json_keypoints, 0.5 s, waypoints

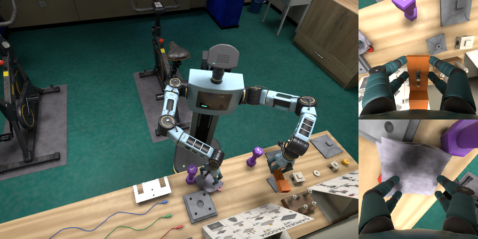R 480 24 48, -1 0 -100, -61 -79 0, 72, tips 19 -44 131, 19 44 131, -19 44 131, -19 -44 131. L 477 339 223, -1 -1 -100, -15 99 0, 38, tips 19 27 130, 19 -28 131, -19 -27 131, -19 28 131. Base. Camera 1010 -151 1206, -62 -3 -78, -10 99 4
{"right": {"points": [481.1, 24.0, 168.5, 508.3, 60.6, 48.3, 452.2, -12.2, 48.6], "thumb": [18.6, -44.0, 130.9], "index": [18.6, 44.1, 131.3], "middle": [-18.6, 44.1, 131.3], "ring": [-18.6, -44.1, 131.3]}, "left": {"points": [477.9, 340.0, 343.0, 472.6, 368.2, 222.9, 481.3, 310.5, 223.2], "thumb": [18.6, 26.9, 130.0], "index": [18.6, -27.7, 130.6], "middle": [-18.6, -27.0, 130.7], "ring": [-18.6, 27.8, 130.8]}, "base": [0.0, 0.0, 0.000]}

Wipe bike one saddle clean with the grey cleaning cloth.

{"right": {"points": [483.3, 23.5, 140.8, 510.8, 60.2, 20.7, 454.7, -12.8, 20.8], "thumb": [18.6, -43.7, 131.1], "index": [18.6, 44.5, 131.3], "middle": [-18.6, 44.5, 131.3], "ring": [-18.6, -44.5, 131.3]}, "left": {"points": [477.3, 339.9, 344.4, 473.9, 360.9, 224.3, 480.4, 317.7, 224.5], "thumb": [18.6, 6.7, 123.3], "index": [18.6, 5.6, 116.4], "middle": [-18.6, 6.4, 116.4], "ring": [-18.6, -6.4, 116.5]}, "base": [0.1, -0.1, 0.000]}
